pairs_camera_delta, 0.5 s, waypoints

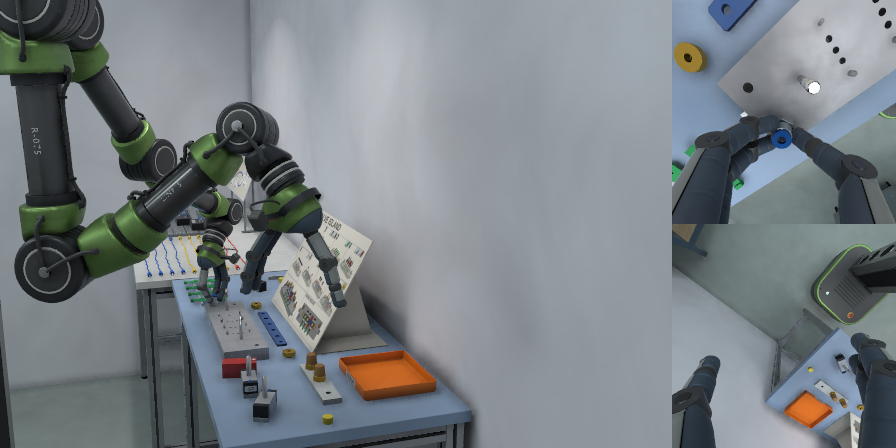R -62 94 1035, 0 98 21, -88 -10 47, 126, tips 0 -75 146, 12 74 147, -12 74 147. L -332 196 1953, 1 98 21, -47 19 -86, 11, tips 0 14 144, 12 -14 146, -12 -14 146. Base. Camera 1453, 0 -98 -21

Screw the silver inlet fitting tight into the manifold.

R: position x=+0 y=+0 z=+0 rotation rx=+0.2 ry=+0.0 rz=-0.1 thumb thumb_x=+0 thumb_y=+0 thumb_z=+0 index index_x=+0 index_y=+0 index_z=+0 middle middle_x=+0 middle_y=+0 middle_z=+0 | L: position x=-1 y=+0 z=+2 rotation rx=+0.4 ry=+59.8 rz=+13.1 grip=-11 thumb thumb_x=+0 thumb_y=-21 thumb_z=-10 index index_x=+0 index_y=+18 index_z=-8 middle middle_x=+0 middle_y=+18 middle_z=-7 | base forward=+0 left=+0 turn_left=+0.0
